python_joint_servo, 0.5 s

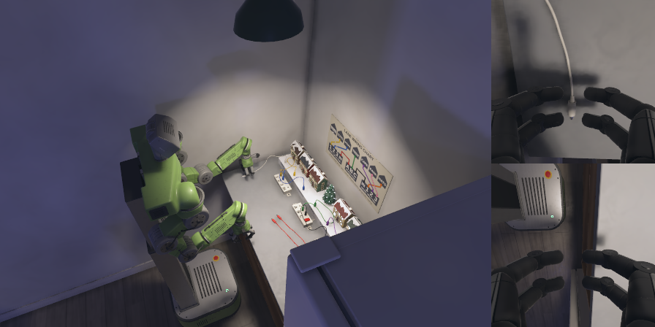R joints -11 -65 76 99 56 -143 67, 292 -157 49, 0 0 -100, 100 0 0, 20, tips 19 -18 131, 18 18 131, -18 19 131, -18 -19 131. L joints 13 -11 64 56 126 139 -156, 494 295 30, 0 0 -100, 1 -100 0, 22, tips 19 20 130, 18 -19 130, -18 -19 130, -18 19 130. Torso joints 691. Base. Camera 77 -1041 1532, 21 67 -71, 93 -36 -7
right.servo_j([-0.192, -1.133, 1.328, 1.732, 0.975, -2.493, 1.173])
right.gripper.move(0.020)
right.move_thumb(0.019, -0.018, 0.131)
right.move_index(0.018, 0.018, 0.131)
right.move_middle(-0.018, 0.019, 0.131)
right.move_ring(-0.018, -0.019, 0.131)
left.servo_j([0.231, -0.190, 1.112, 0.973, 2.207, 2.433, -2.722])
left.gripper.move(0.022)
left.move_thumb(0.019, 0.020, 0.130)
left.move_index(0.018, -0.019, 0.130)
left.move_middle(-0.018, -0.019, 0.130)
left.move_ring(-0.018, 0.019, 0.130)
torso.move(0.691)
base.move(0.000, 0.000, 0.000)

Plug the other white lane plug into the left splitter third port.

right.servo_j([-0.192, -1.135, 1.335, 1.730, 0.979, -2.498, 1.177])
right.move_ring(-0.018, -0.019, 0.130)
left.servo_j([0.231, -0.191, 1.052, 0.967, 2.297, 2.306, -2.633])
left.gripper.move(0.007)
left.move_thumb(0.019, 0.011, 0.127)
left.move_index(0.018, -0.007, 0.126)
left.move_middle(-0.018, -0.007, 0.126)
left.move_ring(-0.018, 0.007, 0.126)
torso.move(0.689)
